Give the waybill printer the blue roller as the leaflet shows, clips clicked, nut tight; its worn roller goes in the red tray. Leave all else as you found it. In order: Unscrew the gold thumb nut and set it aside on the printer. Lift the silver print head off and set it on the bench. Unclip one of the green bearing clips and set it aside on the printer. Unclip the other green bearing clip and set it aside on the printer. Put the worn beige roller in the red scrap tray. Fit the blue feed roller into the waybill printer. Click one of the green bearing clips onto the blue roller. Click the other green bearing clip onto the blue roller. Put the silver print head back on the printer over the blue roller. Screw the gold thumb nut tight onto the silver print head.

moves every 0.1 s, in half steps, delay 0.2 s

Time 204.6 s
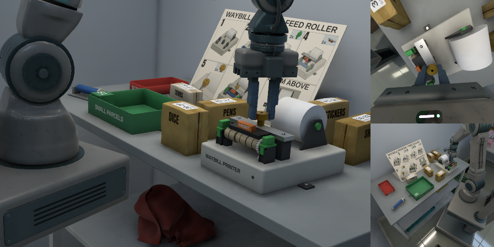C516 R540574514500600500593500536026e471461508

R500500500501372502500
R500500500501372502500
R503500501501372502500
R503500501500372500500
R503500501500372500500
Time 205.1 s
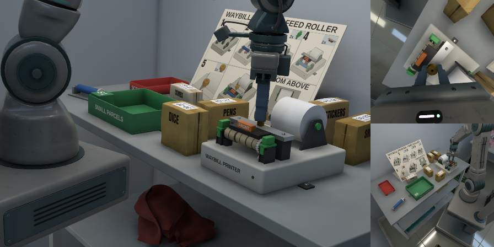C516 R540573514500600500508500600026e472461504

R501500502502372499500
R501500502502372499500
R501500502503370501500e506502476
R501500502503372501500
R501500502503372501500
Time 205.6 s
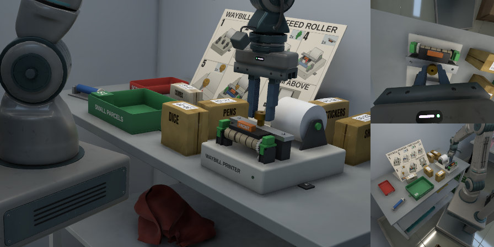C516 R540573514500600500414501551026e472461500

R501500502501372502500
R501500502501372502500
R501500502503372501500
R499500503501372502500
R499500503501376502500
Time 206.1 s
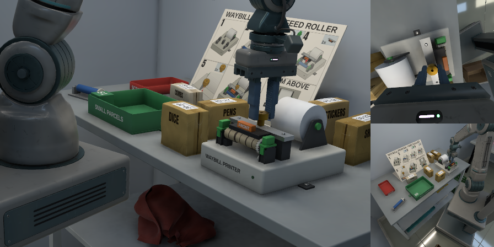C516 R540573514501600500417500445026e473461495

R499500503501404502500
R499500503501438502500
R499500503501470502500
hold
hold
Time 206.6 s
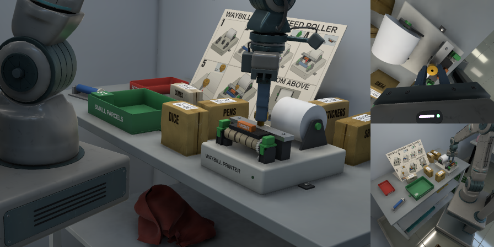C516 R541573514501600500484500401026e474462491

R498500501501500502510
hold
hold
R500500500500502500500
R500500500500504500500
R500500500500518500500
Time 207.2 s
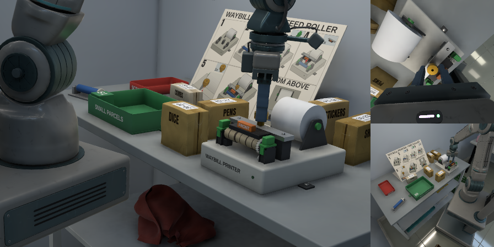C516 R540573514500600500486500401036e474462491

R500500500500538500500
R500500500500574500500
R500500500500606500500
R500500500498624501500
R500500500498628501500
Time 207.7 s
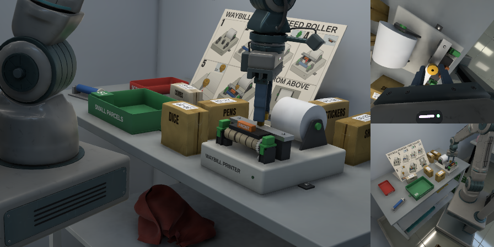C516 R540573514500600500460500408036e474461492

R500500500498628501500
R500500500500628500500
R500500500500628500500
R500500500498628501500e497498510
R500500500498628501500
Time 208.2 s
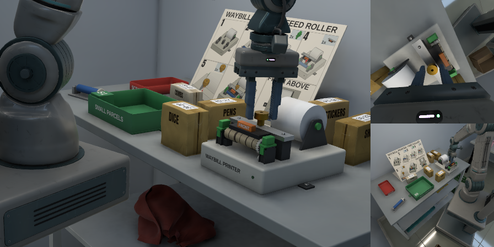C516 R540573514500600500400500495036e473461497

R500500500498628501500
R500500500500628500500
R500500500499628498500
R500500500498628501500
R500500500498628501500
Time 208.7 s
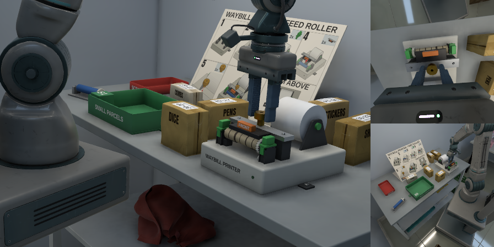C516 R540573514500600500452500588036e473461501

R500500500500628500500
R500500500500628500500
R500498500500628500500
R500500500498628501500
R500500500498628501500
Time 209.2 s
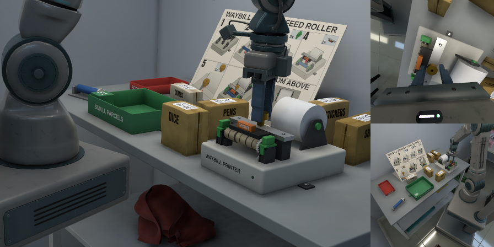C516 R540573514500600500558500582036e472461505

R500500500497628499500
R500500500499628498500e495500510
R498500501499622498500
R499500498500592500500
R500500500500558500500
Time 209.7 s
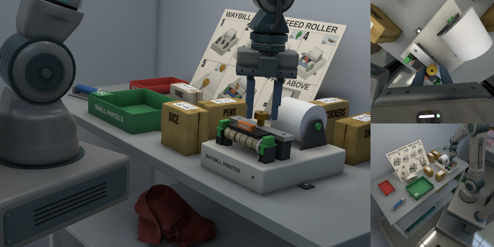C516 R540573514500600500599500483036e471461510

R500500500500530500500
R500500500500514500464
hold
hold
hold
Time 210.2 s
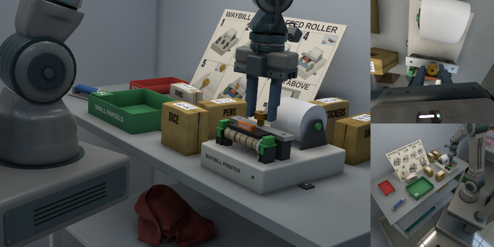C516 R540573514500600500579500438026e471462511

R500500500500496500500
R500500500500482500500
R500500500500462500500
R500500500500426500500
R500500500500394500500
R500500500500376500500
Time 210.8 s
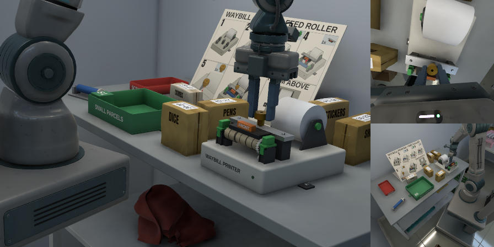C516 R540573514500600500585500448026e471461511

R500500500501372502500
R500500500501372502500
R500500500500372500500
R500500500501372502500
R500500500501372502500
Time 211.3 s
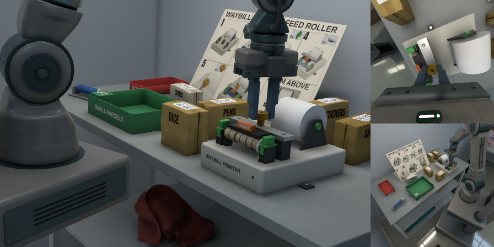C516 R540573514500600500589500546026e471461507

R501500502501372502500
R501500502501372502500
R501500502501372502500
R501500502503372501500
R501500502503372501500
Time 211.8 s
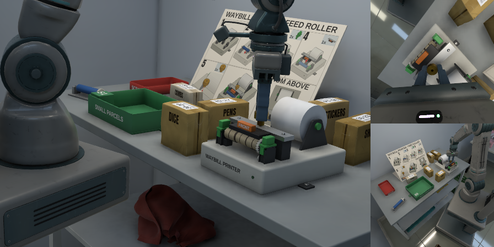C516 R540573514500600500497500600026e472461503

R501500502501372502500
R501500502503372501500
R501500502503372501500e506500476
R501500502503372501500
R501500502503372501500
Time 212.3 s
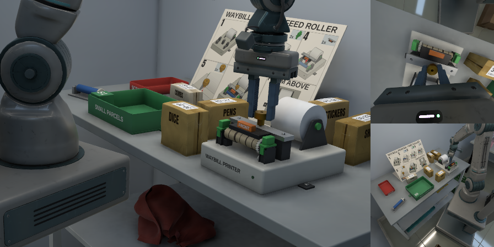C516 R540573514500600500409500541026e473461499

R501500502501372502500
R501500502501372502500
R501500502501372502500
R501500502501376502500
R501500502501404502500
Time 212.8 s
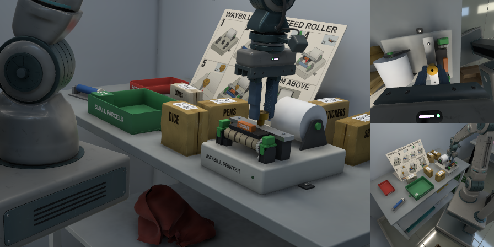C516 R540573514500600500423500436026e473461494

R501500502501438502500
R501500502501470502500
hold
R501500502500498500500
hold
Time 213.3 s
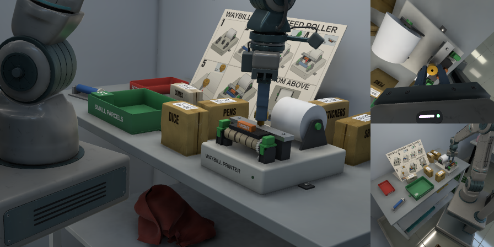C516 R540573514500600500485500401026e474461491

hold
R501500502500502500510
hold
hold
hold
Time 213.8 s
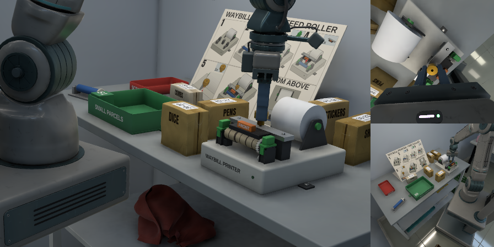C516 R540573514500600500486500401028e474461491

R499500498500502500500
R500500500500514500500
R500500500500534500500
R500500500500572500500
R500500500500606500500
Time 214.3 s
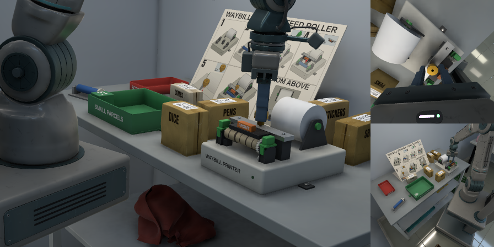C516 R541573514500600500479500402036e474461491

R498500501500622500500
R498500501500626500500
R499500498498626501500
R502500499498628501500
R500500500500628500500
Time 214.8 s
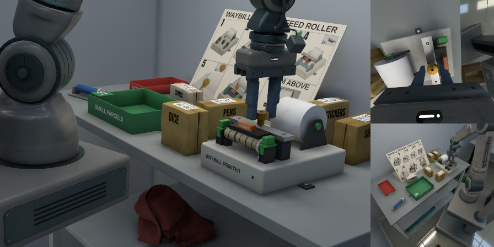C516 R540573514500600500409500460036e473461495

R500500500500626500500
R500498500500626500500e497500510
R500500500498626501500
R500500500498628501500
R498500501498628501500
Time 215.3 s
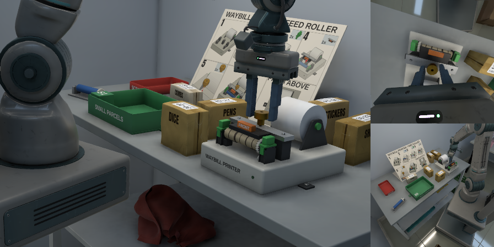C516 R541573514500600500423500564036e473461499

R500500500500626500500
R500500500500626500500
R500500500500628500500
R500500500498628501500
R500500500498626501500
